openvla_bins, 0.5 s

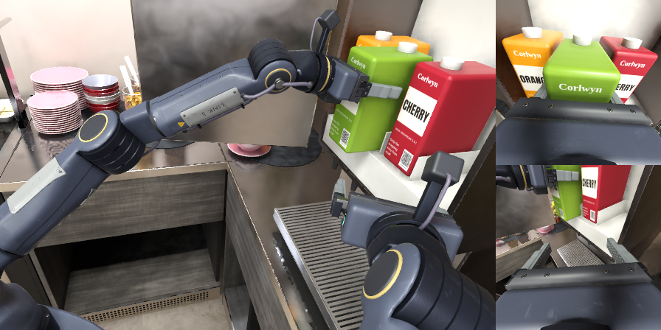R 189 46 449, 26 -25 93, 95 23 -20, 110. L 247 -154 614, 93 3 37, 29 55 -78, 78. Camera 688, 8 -83 -56

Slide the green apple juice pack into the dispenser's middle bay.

128 128 128 128 128 128 255 125 128 127 128 128 128 215
